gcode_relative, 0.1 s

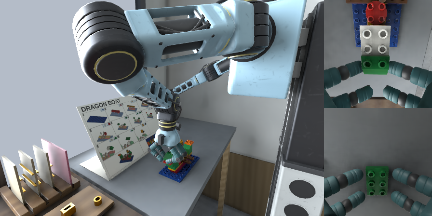R 561 -325 1, 0 0 -100, 29 -96 0, 36, tips 19 -26 111, 19 26 111, -19 26 111, -19 -26 111. L 277 200 79, 0 0 -100, -100 1 0, 26, tips 19 18 110, 19 -24 110, -19 -14 105, -19 15 105. Base. Camera 11 646 421, 52 -81 -26, -84 -54 0

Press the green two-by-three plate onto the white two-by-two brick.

T1 G91 G1 X0.0 Y0.0 Z0.0 A0.0 B0.0 C0.0 S36.2
T2 G91 G1 X0.0 Y0.3 Z-0.5 A0.0 B0.0 C0.0 S11.1
